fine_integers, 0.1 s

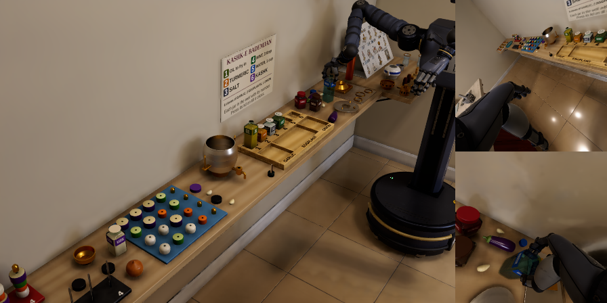R 206 -546 126, -8 2 -100, -27 -96 0, 44, tips 15 17 124, 24 76 125, 7 76 125, -9 40 59, -21 40 53. L 545 15 367, 0 0 -100, -93 37 0, 96, tips 15 12 123, 21 -106 124, 4 -106 125, -13 -107 122, -28 -104 102. Base. Camera 2465 479 1192, -68 -51 -53, -61 79 1
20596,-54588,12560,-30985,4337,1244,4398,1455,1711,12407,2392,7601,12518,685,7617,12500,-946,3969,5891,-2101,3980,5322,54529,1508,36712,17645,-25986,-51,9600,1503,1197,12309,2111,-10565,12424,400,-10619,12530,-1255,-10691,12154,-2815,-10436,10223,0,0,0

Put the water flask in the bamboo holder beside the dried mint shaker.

20749,-54626,14139,-30986,4333,1238,2950,1718,4802,11527,2236,5964,12143,606,5940,12003,-946,4069,5691,-2101,4080,5122,54549,1524,36703,17677,-25965,-53,9600,1502,1197,12309,2111,-10565,12424,400,-10619,12530,-1256,-10691,12154,-2817,-10436,10223,22,0,-4
